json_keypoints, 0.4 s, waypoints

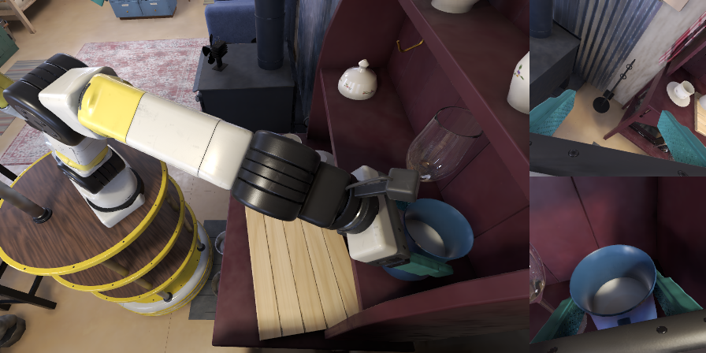R 361 -887 394, 54 -64 -55, -76 -65 0, 79. L 423 211 429, 60 -48 -64, -45 -86 22, 110. Camera 105 -823 751, 40 42 -82, 69 -72 -3
{"right": {"points": [296.1, -811.0, 459.7, 399.0, -855.0, 393.8, 323.6, -919.7, 394.1]}, "left": {"points": [350.8, 268.6, 505.5, 393.6, 155.0, 443.2, 452.3, 267.4, 414.3]}}

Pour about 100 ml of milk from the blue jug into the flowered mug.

{"right": {"points": [258.7, -767.0, 481.2, 358.3, -814.1, 416.0, 290.4, -872.4, 415.7]}, "left": {"points": [350.2, 269.2, 505.4, 393.1, 155.5, 443.3, 451.9, 267.9, 414.4]}}
